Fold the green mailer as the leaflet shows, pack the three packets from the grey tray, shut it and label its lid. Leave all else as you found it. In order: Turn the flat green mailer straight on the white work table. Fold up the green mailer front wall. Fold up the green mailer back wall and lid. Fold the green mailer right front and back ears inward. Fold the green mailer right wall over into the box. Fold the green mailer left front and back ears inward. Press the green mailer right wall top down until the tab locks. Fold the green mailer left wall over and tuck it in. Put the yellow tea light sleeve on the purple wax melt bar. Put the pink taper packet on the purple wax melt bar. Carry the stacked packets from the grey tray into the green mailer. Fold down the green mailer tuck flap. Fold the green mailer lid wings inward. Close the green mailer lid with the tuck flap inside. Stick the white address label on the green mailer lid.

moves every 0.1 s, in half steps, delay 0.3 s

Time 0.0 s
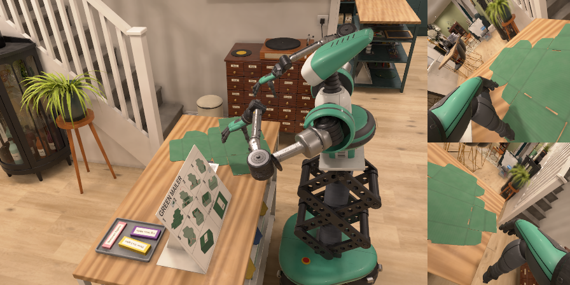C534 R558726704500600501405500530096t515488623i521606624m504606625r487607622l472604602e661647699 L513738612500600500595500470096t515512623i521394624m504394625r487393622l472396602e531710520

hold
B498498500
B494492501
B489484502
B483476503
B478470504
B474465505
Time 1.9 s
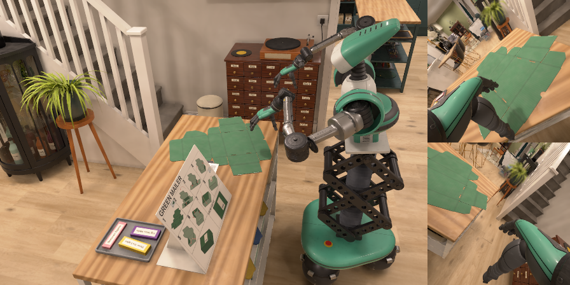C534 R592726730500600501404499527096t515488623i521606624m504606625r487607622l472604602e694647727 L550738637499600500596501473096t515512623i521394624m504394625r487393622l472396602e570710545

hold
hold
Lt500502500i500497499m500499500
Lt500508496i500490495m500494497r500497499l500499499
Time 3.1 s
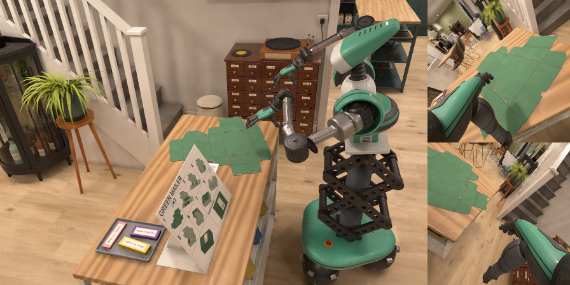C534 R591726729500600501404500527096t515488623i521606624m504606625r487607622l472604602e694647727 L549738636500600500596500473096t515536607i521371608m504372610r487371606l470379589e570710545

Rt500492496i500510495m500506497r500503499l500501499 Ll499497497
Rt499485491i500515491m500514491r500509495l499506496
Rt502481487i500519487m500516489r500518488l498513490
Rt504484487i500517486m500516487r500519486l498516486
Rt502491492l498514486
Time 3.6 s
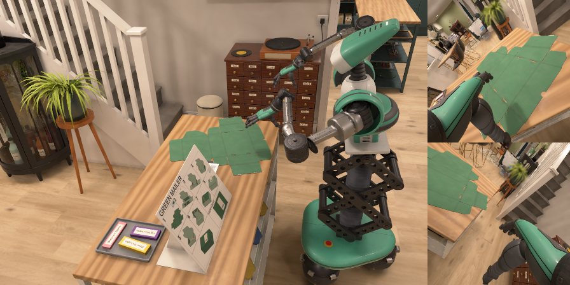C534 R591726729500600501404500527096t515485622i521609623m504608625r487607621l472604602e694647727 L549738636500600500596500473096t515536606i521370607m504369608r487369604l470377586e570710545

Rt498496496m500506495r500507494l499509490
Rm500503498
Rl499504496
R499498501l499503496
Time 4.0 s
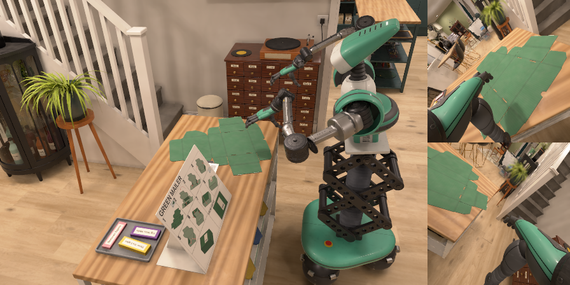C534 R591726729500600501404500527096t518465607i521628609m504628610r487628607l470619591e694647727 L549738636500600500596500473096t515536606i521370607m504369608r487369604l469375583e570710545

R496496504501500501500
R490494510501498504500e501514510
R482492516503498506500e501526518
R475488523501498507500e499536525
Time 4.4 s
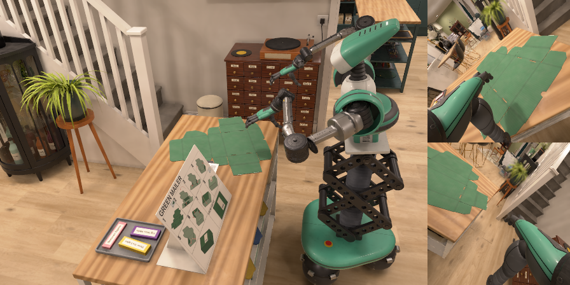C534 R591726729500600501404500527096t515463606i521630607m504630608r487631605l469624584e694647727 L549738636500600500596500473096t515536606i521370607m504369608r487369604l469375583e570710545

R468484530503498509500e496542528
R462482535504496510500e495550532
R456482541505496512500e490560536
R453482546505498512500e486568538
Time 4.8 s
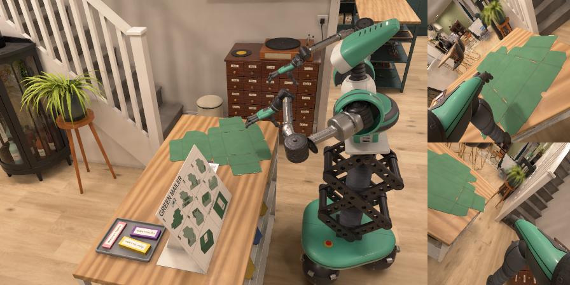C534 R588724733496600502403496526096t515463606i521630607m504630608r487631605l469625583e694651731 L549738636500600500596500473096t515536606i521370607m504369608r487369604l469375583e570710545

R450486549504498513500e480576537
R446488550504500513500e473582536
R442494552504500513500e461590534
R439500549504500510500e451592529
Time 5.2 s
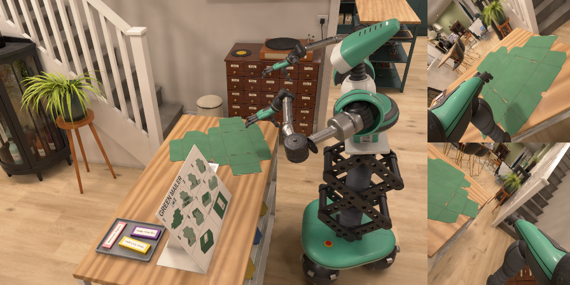C534 R579721741489599505403488523096t515463606i521630607m504630608r487631605l469625583e692663738 L549738636500600500596500473096t515536606i521370607m504369608r487369604l469375583e570710545

R435508544
R432516536501500504500
R428522529500498503500e425586507 L500498500
R426530517499498501500e417578498
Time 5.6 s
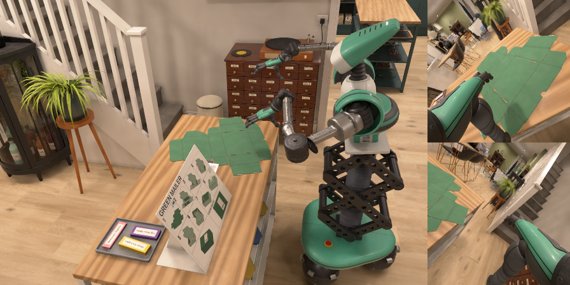C534 R569719750482598506404481523096t515463606i521630607m504630608r487631605l469625583e684681745 L549738636500600500596500473096t515536606i521370607m504369608r487369604l469375583e570710545

R423534503499496499500e408574490
R423542487497494494500e405572480
R420542473497492491500e399562471
R419544457499490490500e399554462
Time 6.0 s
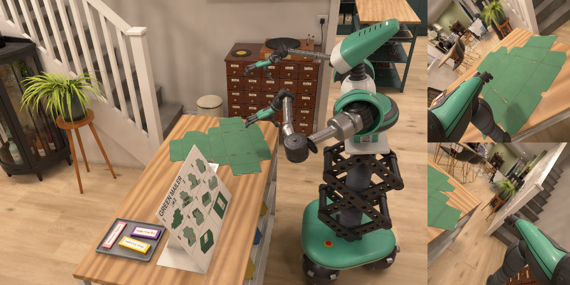C534 R553724757480598505405479522096t515463606i521630607m504630608r487631605l469625583e669699747 L549738636500600500596501473096t515536606i521370607m504369608r487369604l469375583e570709545

R423544443498488489500e403544457
R427540434499486487500e406534451
R433536425499484487500e413526447
R439532420501482486500e419520445
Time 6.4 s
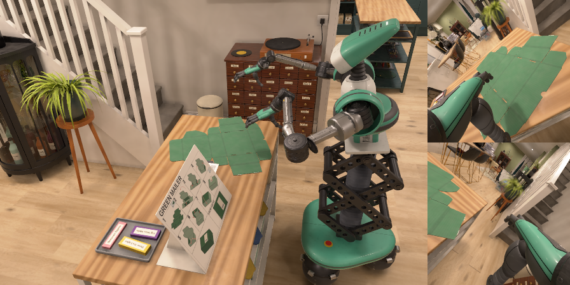C534 R537733753486599502402485517096t515463606i521630607m504630608r487631605l469625583e648712741 L549738636500600500596500473096t515536606i521370607m504369608r487369604l469375583e570709545

R448526417501482486500e427512445
R456522418502484487500e435508448
R463516422502484490500e447502451
R470514430502486490500e455500454
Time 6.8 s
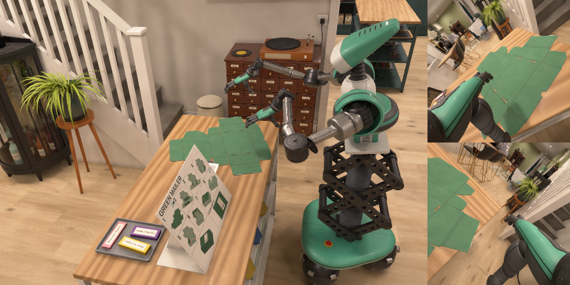C534 R523740738495600499400496506096t515463606i521630607m504630608r487631605l469625583e630718731 L549738636500600500596500473096t515536606i521370607m504369608r487369604l469375583e570709545

R477508440500488492500e460498460
R483508450502490493500e470498468
R489504464502492496500e478498477
R492500477500494497500
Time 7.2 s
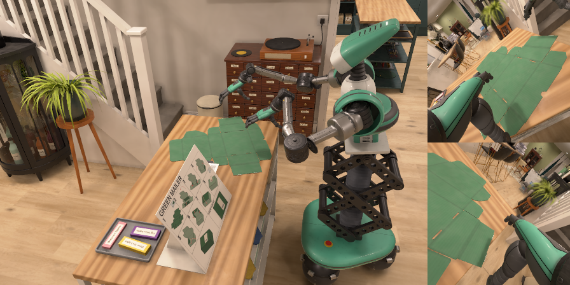C534 R516744722504600500400504494096t515463606i521630607m504630608r487631605l469625583e618719720 L549738636500600500596500473096t515536606i521370607m504369608r487369604l469375583e570709545

hold
R500500497
hold
hold
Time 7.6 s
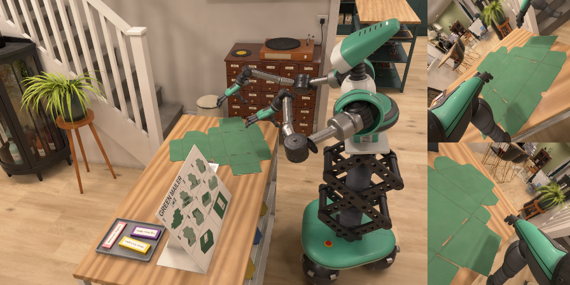C534 R513746714508600501401508488096t515463606i521630607m504630608r487631605l469625583e613718715 L549738636500600500596500473096t515536606i521370607m504369608r487369605l469375583e570709545

R497510500 L474504469500490497500t500499501i500501501m500501501r500501501l501501501
R492522500 L448510439500480494500t500494507i500507506m500507506r500506506l502505506
R489530497 L432514421500474492500t500488510i500512510m500512510r500512510l503509510
R486528497 L435514421499474490500t500489508i500511509m500513509r500512510l502508509
R487528498 L433512423497474491500t500491505i500512508m500513508r500513509l501510509
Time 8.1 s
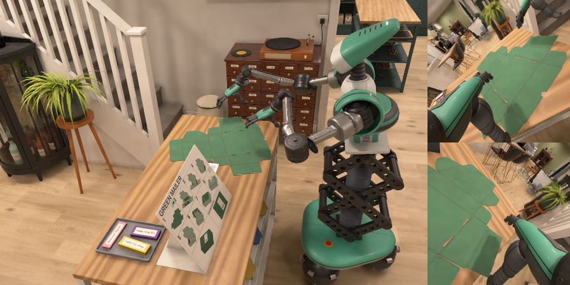C534 R513746714509600501401509488096t515463606i521630607m504630608r487631605l469625583e613718715 L549738636500600500596500473096t515536606i521370607m504369608r487369605l469375583e571709544

R489528500 L435514424499474493500t500495503i500512508m500512508r500513508l500511509
R489528500 L433516425499474493500t500497502i500512507m500511506r500514505l500511508e514490468
R489528500 L433522428499476493500t500497502i500513505m500512503r500514502l500509506e511490476
R489526497 L430534442499482496500t500495503i500513503m500512501r500512500l501510505
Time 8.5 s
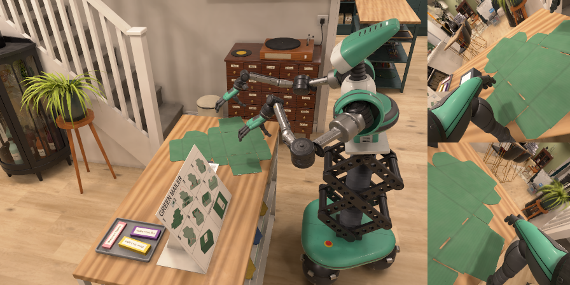C534 R510752714509600501401509488096t515463606i521630607m504630608r487631605l469625583e612719712 L534741619507600500600493493096t515524616i521384618m504385620r487384617l472386595e575709534

R489526497 L429550456500488497500t500492504i500510501m500512500r500512500l501509504
R487528498 L430564475499494499500t500491504i500510500m500512500r500512500l500507503
R489526500 L435566486t500488503i500509499m500512500r500510500l500501501
R492516500 L461546496t500489502i500509500m500505500r500505500l500503502
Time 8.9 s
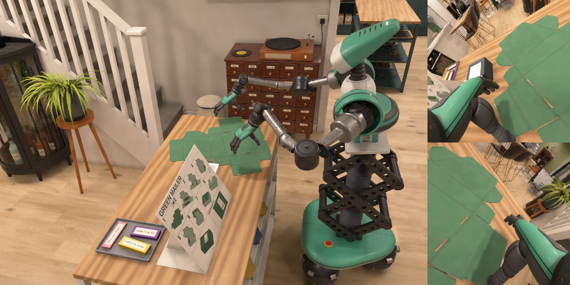C534 R508758713509600501401509488096t515463606i521630607m504630608r487631605l469625583e610719710 L521746605512599501599488509096t515518620i521401626m504400625r487402621l472400604e577708530

L486518499t500492501i500503500m500505500r500503500l500509502
Lt500490500i500503500
Lt500489500m500502500
Lt500490500
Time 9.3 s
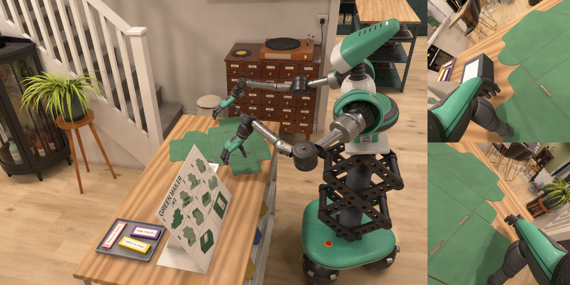C534 R506763713509600501401509488096t515463606i521630607m504630608r487631605l469625583e608718707 L508758601513599501598487512076t515505624i521414626m504414626r488415621l472405607e576711533

Lt500498500i500504500m500502500
R500502500 L500500500t501490499i500508499m500504499
R503516500 L499518501t500498500i500499500m500500499
R504536499 L497538503m500498500
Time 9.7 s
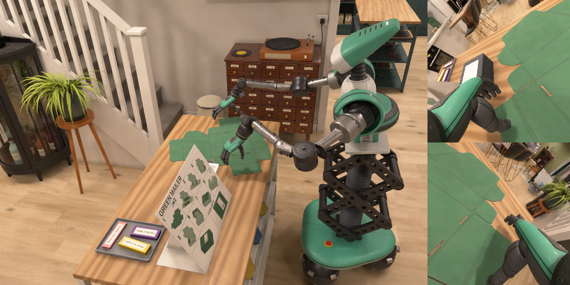C534 R506763713509600501401509488096t515463606i521630607m504630608r487631605l469625583e608718707 L508758601512599501599488511061t515492625i521416626m504416626r488416621l472414609e576711533

R504540499500502500500 L499542501
R501530499 L499530501
R500518500 L500518500
R500516500 L501516501
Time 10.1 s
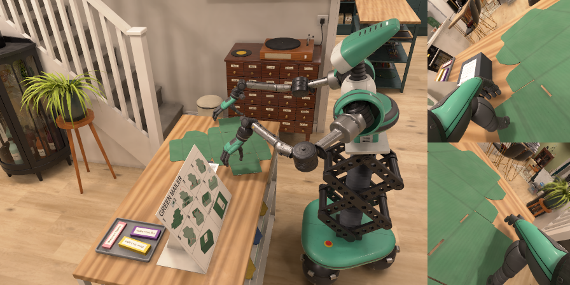C534 R506767713509600501401509488096t515463606i521630607m504630608r487631605l469625583e609719707 L508762601512599501599488511056t515488625i521418625m504418625r488416621l472414609e577713533

R501510501 L500510500
L500506500
hold
hold
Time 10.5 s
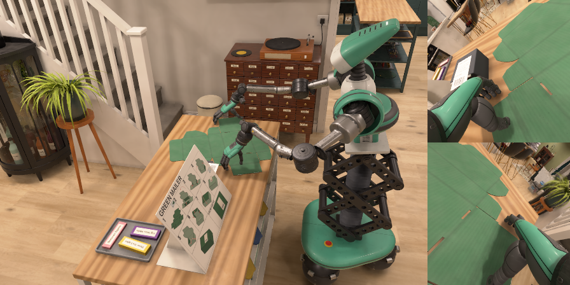C534 R506772713508600501401508489096t515463606i521630607m504630608r487631605l469625583e609721706 L508767601512599501599488511058t515489625i521417626m504417625r488416621l472414609e577714534

hold
Rm500499501
L500498500
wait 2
L500498500
Rm499498501
hold
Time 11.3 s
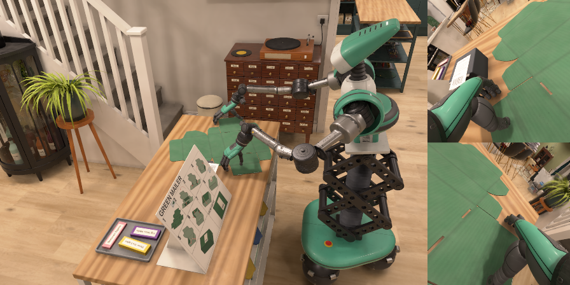C534 R506772713508600501401508489096t515463606i521630607m504631608r487631605l469625583e609721706 L508768601512599501599488511058t515489625i521417626m504417625r488416621l472414609e577715534

hold
R500504500
R500508500
hold
hold
R501508501m500498502
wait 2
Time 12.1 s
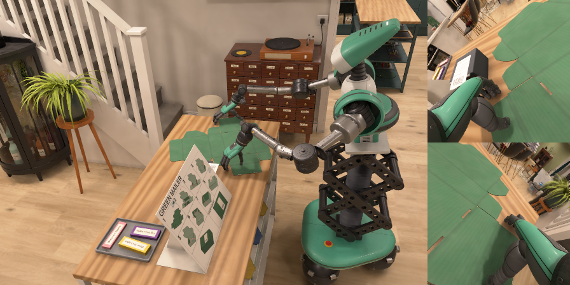C534 R506772713507600501401507489096t515463606i521630607m504631607r487631605l469625583e609721706 L508767601512599501599488511058t515489625i521417626m504417625r488416621l472414609e577715534

R515504502 L513502502
R530500502 L523502504
R542498502502502496500 L527502502500502500500
R545500499500504497500m499496503 L524500499500506500500e506492483
R547500495499506496500 L519500496500508500500
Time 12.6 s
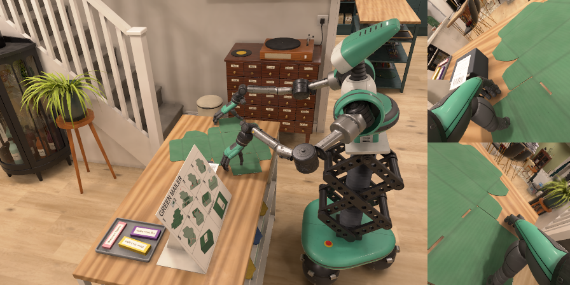C534 R507773713507600501401507489096t515463606i521630607m504632607r487631605l469625583e610722707 L509768601512599501599488511058t515489625i521417626m504417625r488416621l472414609e577715533

R546502493499508496500m500497502 L513498496500508500500
R550502492500510497500 L509500495500510500500
R557502491500512497500 L510500493500512500500
R567502490497514497500 L513500493500512500500
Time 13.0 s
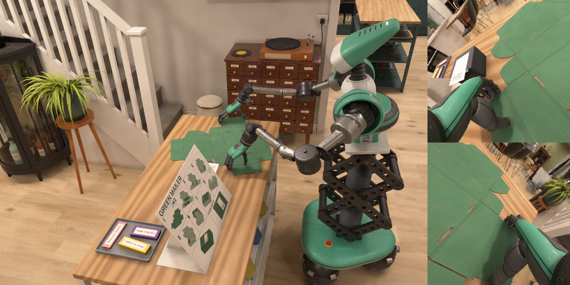C534 R515772713507600501401507491096t515463606i521630607m503631608r487631605l469625583e619729713 L513768602512599501599488508058t515489625i521416626m504417625r488416621l472414609e579714530

R573502487497514497500 L516500494500514500500
R581502485500516497500m501497501e570520531 L517500495501516499500i500501500
R587502482500516497500 L519500494501516499500
R591502481499518496500 L519500494500518500500
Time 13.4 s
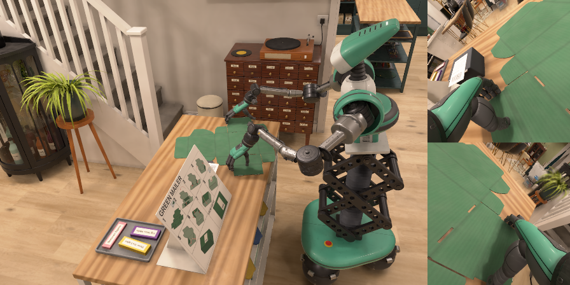C534 R524772712508600501400508498096t515463606i521630607m503631609r487631605l469625583e629735717 L515768600512599500599488502058t515489625i521416626m504417625r488416621l472414609e580713528

R593502479499518496500 L519500496500518500500
R591502478499518496500 L520500498500518500500
R590502476499518496500 L520500498500518500500
R584502476499516496500 L518500499499516499500
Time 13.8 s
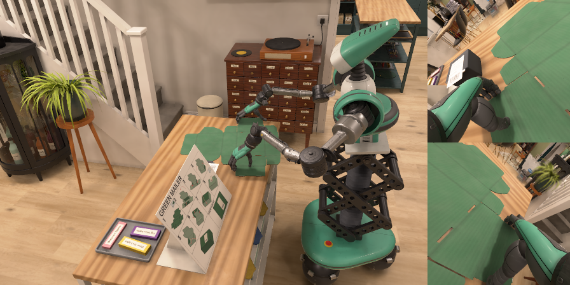C534 R542772708507600500401507511096t515463606i521630607m504630608r487631605l469625583e644739723 L519768599512599499599488489058t515489625i521417626m504416625r488416621l472414609e583712524

R577502477499516499500 L517500501499516499500
R569502480499514499500 L515500502500514500500
R562502481499512496500m499497501 L514500501500512500500
R553502484499510496500m499498501 L513500502501510499500
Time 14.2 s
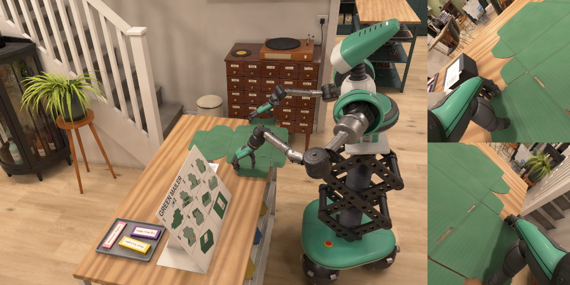C534 R559772704507600499403508523096t515463606i521630607m504630608r487631605l469625583e659740726 L523768599511599497597488477058t515489625i521417626m504416625r488416621l472414609e585711520

R544502486499510496500 L511500500501508499500
R540502487500508497500 L510500502500508500500
R532496490 L508496503500508500500
R507474502499496499500 L504472510
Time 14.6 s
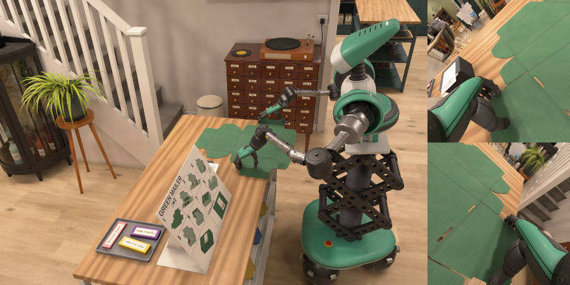C534 R572772700507600498405507531096t515463606i521630607m504630608r487631605l469625583e668739728 L526768599511599496594488469058t515489625i521417625m504416625r488416621l472414609e586710519

R481452518497484500500 L502450523501502504500
R466458528499472501500m500501500 L517456542503502509500
R466480531499466501500m500502499 L539480557505502512500
R468496533500462503500 L553496563507504513500e492510512
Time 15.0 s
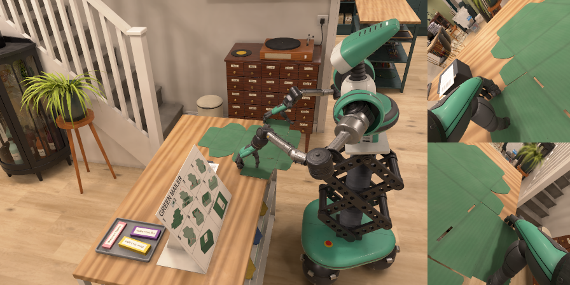C534 R578772698507600498406508535096t515463606i521630607m504629609r487631605l469625583e672738729 L527767599511599496593488464058t515489625i521417626m504416625r488416621l472414609e587710518

R468498533498460504500 L556500563508504514500
R468500533498460504500 L554500564506504516500
R466500534498462504500 L554502564505504514500
R468500533498462504500 L554500564505504514500
